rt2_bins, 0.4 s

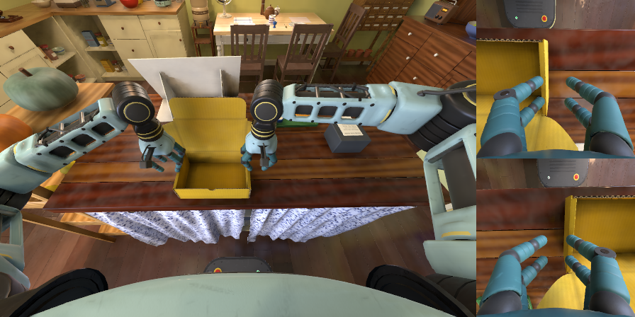R 418 -64 1004, 0 0 -100, 1 100 0, 27, tips 18 -20 132, 19 23 132, -19 23 132, -19 -21 131. L 416 216 1004, 0 1 -100, -1 100 1, 32, tips 19 23 131, 19 -26 133, -19 -26 132, -19 22 131. Base. Head -1 54. Camera 130 1 1422, 59 -1 -81, -1 -100 0

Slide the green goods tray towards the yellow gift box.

0 140 47 138 127 99 128 238 128 131 126 128 123 126 128 122 126 128 132 126 101 188 159 128 127 149 197 128 128 129 128 128 128 128 128 128 128 129 129 128 128 128 128 128
